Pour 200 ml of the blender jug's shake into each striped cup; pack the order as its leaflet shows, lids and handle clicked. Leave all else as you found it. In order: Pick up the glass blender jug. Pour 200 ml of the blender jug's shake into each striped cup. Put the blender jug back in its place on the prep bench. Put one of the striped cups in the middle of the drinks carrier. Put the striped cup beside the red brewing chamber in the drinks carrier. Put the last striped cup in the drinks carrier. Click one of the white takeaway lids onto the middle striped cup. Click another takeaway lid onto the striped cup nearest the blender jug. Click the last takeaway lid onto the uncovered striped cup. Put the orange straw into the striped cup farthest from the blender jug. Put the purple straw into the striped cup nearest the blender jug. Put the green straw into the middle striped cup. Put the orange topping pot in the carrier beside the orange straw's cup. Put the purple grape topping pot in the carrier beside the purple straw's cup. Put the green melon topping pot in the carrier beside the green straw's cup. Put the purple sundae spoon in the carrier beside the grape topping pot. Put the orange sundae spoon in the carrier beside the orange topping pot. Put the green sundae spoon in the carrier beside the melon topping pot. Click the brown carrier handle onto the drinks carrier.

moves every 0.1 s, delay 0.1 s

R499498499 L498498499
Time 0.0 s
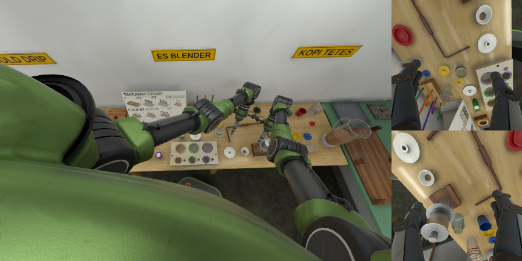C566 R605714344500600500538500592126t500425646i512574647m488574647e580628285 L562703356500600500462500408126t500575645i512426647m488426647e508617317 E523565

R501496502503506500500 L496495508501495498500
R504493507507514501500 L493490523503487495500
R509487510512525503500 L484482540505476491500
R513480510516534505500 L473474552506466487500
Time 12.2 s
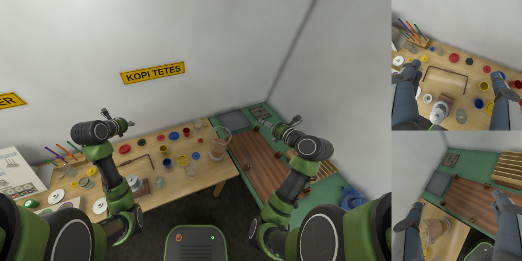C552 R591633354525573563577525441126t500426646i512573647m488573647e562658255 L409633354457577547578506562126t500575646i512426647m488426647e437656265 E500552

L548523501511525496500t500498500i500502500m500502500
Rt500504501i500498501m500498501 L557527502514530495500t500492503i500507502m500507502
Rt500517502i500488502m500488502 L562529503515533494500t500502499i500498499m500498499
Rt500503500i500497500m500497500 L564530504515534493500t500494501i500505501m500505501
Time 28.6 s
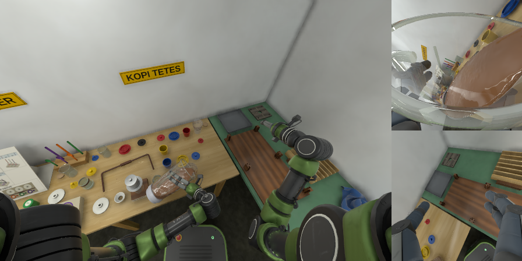C552 R591633355525573563577525441105t500438646i512561646m488561646e561658255 L473685320419505559524594525109t500570645i512443647m488444648e439659240 E500552

hold
hold
hold
L500497499498500503500
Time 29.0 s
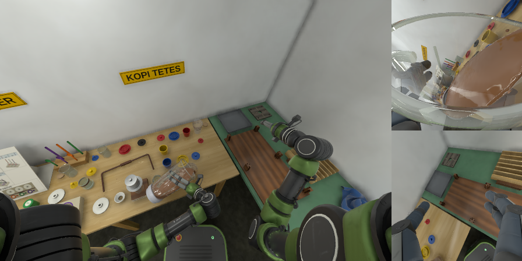C552 R591633355525573563577525441105t500438646i512561646m488561646e561658255 L473685320419505559524594525109t500570645i512443647m488444648e439659240 E500552

hold
L500497499497500503500
hold
L500497499497500503500
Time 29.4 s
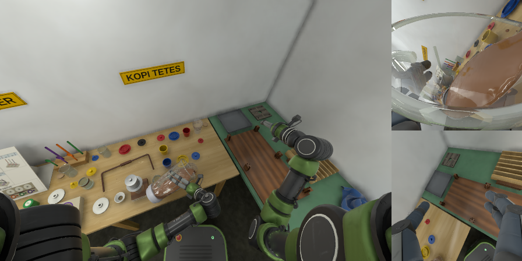C552 R591633355525573563577525441105t500438646i512561646m488561646e561658255 L473685320419505559523594524109t500570645i512443647m488444648e440659240 E500552

hold
Li500538499m500532498
hold
hold
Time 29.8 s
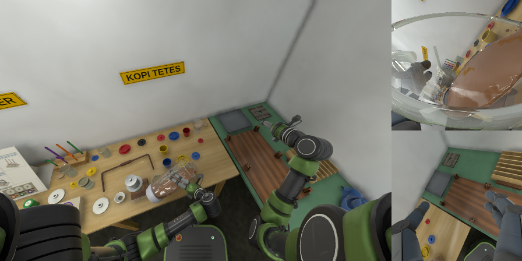C552 R591633355525573563577525441105t500438646i512561646m488561646e561658255 L473685320419505559522595523109t500570645i512443647m488444648e440659240 E500552

hold
hold
hold
L500496499498500503500
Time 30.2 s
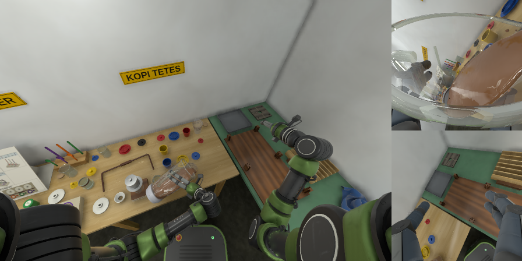C552 R591633355525573563577525441105t500438646i512561646m488561646e561658255 L473685320419505558522595523109t500570645i512443647m488444648e440659240 E500552

hold
hold
L500497499498500503500
hold
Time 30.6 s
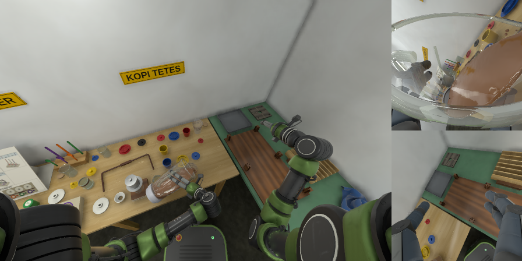C552 R591633355525573563577525441105t500438646i512561646m488561646e561658255 L474684320419504558522595523109t500570645i512443647m488444648e440659240 E500552

hold
hold
hold
hold
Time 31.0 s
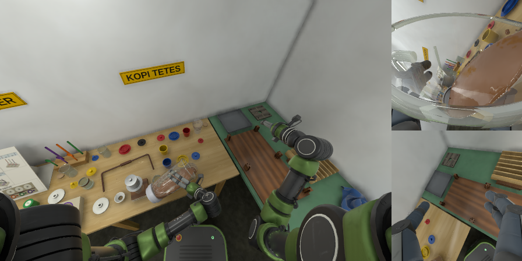C552 R591633355525573563577525441105t500438646i512561646m488561646e561658255 L474684320419504558521595522109t500570645i512443647m488444648e440659241 E500552

hold
hold
hold
hold
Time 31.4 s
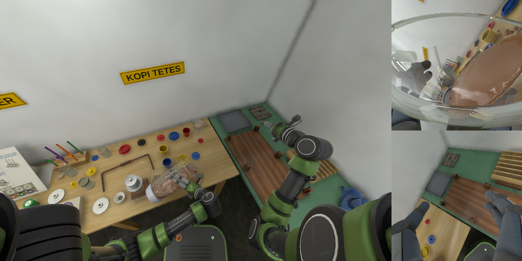C552 R591633355525573563577525441105t500438646i512561646m488561646e561658255 L474684320419504558521595522109t500570645i512443647m488444648e440659241 E500552

hold
hold
hold
hold
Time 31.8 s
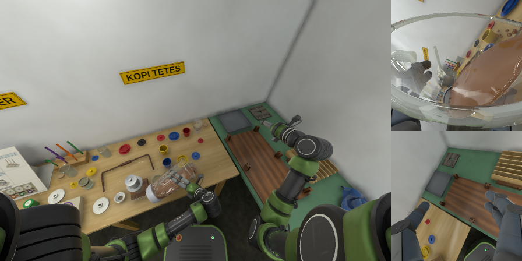C552 R591633355525573563577525441105t500438646i512561646m488561646e561658255 L474684320419504558521595522109t500570645i512443647m488444648e440659241 E500552

hold
hold
L499498498500500501500
L499500497501500499500
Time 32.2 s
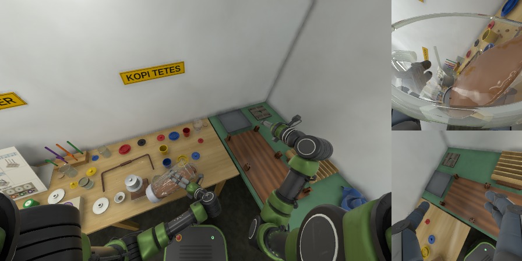C552 R591633355525573563577525441105t500438646i512561646m488561646e561658255 L474684320419504558521595522109t500570645i512443647m488444648e440659241 E500552

L498501497503500497500
L498500496505501496500
L497497496507500495500
L496494495508500493500
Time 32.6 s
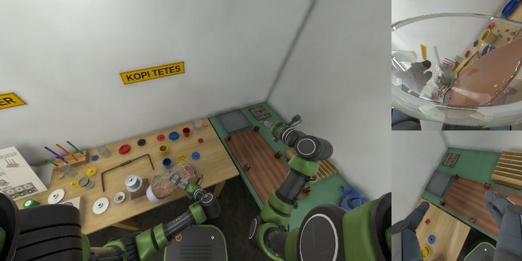C552 R591633355525573563577525441105t500438646i512561646m488561646e561658255 L473685319420505559527592528109t500570645i512443647m488444648e438659239 E500552

L495492494509500493500
L494491493509500493500
L494491493508500493500
L494492494507500494500
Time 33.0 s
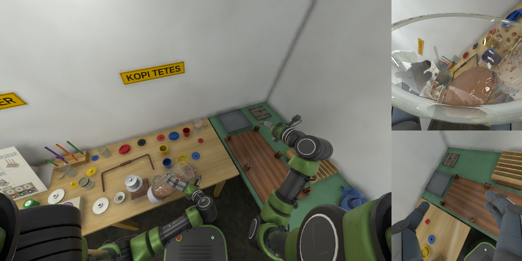C552 R591633355525573563577525441105t500438646i512561646m488561646e561658255 L472683318420507560537585539109t500570645i512443647m488444648e433658237 E500552

L496493494506500495500
L497494495504500497500
L498495497503500499500
L499496498
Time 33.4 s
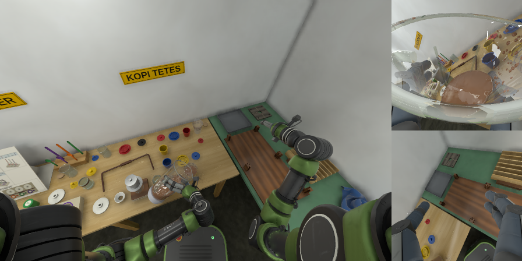C552 R591633355525573563577525441105t500438646i512561646m488561646e562658255 L470682316421509560543578545109t500570645i512443647m488444648e430657236 E500552

hold
hold
hold
hold
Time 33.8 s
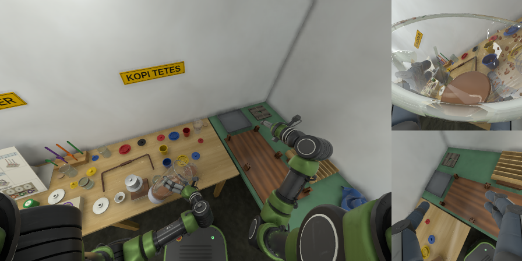C552 R591633355525573563577525441105t500438646i512561646m488561646e561658255 L470682316421509560544577547109t500570645i512443647m488444648e430657236 E500552

hold
hold
hold
hold
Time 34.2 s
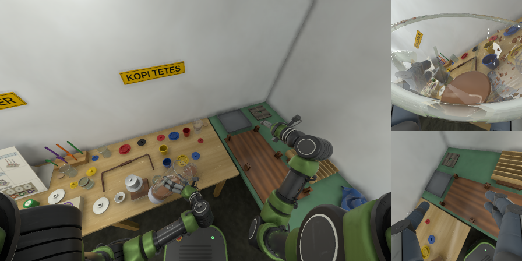C552 R591633355525573563577525441105t500438646i512561646m488561646e561658255 L470682316421509560544577546109t500570645i512443647m488444648e430657236 E500552

hold
hold
hold
hold
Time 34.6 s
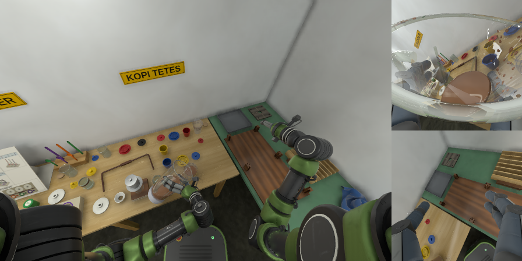C552 R591633355525573563577525441105t500438646i512561646m488561646e561658255 L470682316421509560544577546109t500570645i512443647m488444648e430657236 E500552

hold
hold
hold
hold
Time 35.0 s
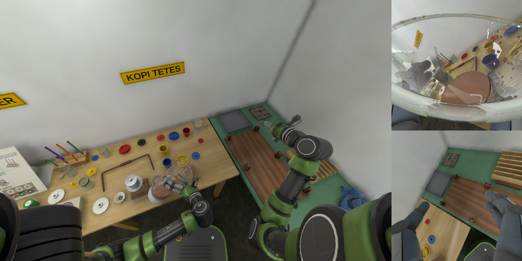C552 R591633355525573563577525441105t500438646i512561646m488561646e561658255 L470682316421509560544577546109t500570645i512443647m488444648e430657236 E500552

hold
hold
hold
hold
